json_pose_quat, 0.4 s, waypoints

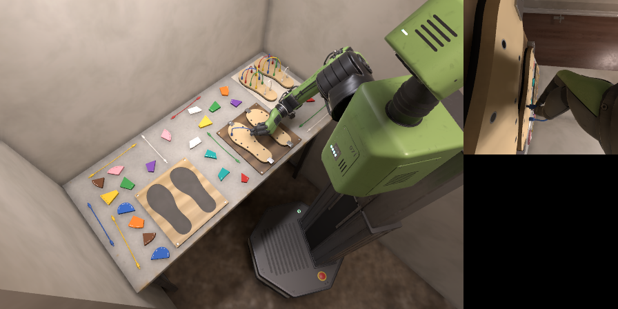R 195 -405 57, 85 -18 -49, 31 93 20, 0, tips 15 36 125, 17 51 126, 7 44 66, -10 42 59. Base. Camera 451 259 1105, -12 -48 -87, -97 22 1
{"arm": {"position": [0.195, -0.405, 0.057], "rotation": [0.503, 0.189, 0.843, 0.003], "gripper": 0.000, "thumb": [0.015, 0.036, 0.125], "index": [0.017, 0.051, 0.126], "middle": [0.007, 0.044, 0.066], "ring": [-0.010, 0.042, 0.059]}, "base": [0.000, 0.000, 0.000]}

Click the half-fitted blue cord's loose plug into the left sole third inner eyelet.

{"arm": {"position": [0.195, -0.407, 0.056], "rotation": [0.385, 0.205, 0.900, 0.002], "thumb": [0.016, 0.045, 0.122], "index": [0.019, 0.042, 0.123]}}
